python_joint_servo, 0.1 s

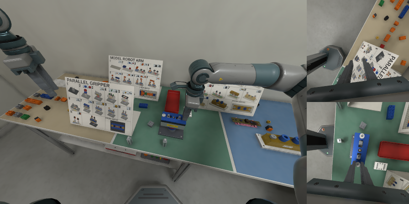R joints 91 41 -90 127 -89 91 8, 475 -165 153, 0 -1 -100, 98 -22 0, 18. L joints 115 70 -95 110 -75 104 -24, 501 439 306, 0 0 -100, 91 42 0, 37. Torso joints 730. Base. Head 0 46. Camera 136 1 614, 69 0 -72, 0 -100 0
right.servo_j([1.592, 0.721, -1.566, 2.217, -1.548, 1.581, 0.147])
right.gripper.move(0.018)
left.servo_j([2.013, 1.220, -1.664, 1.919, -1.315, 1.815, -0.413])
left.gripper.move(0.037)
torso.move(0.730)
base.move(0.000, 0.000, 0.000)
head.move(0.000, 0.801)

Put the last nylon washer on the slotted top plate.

right.servo_j([1.567, 0.723, -1.578, 2.217, -1.581, 1.567, 0.145])
right.gripper.move(0.013)
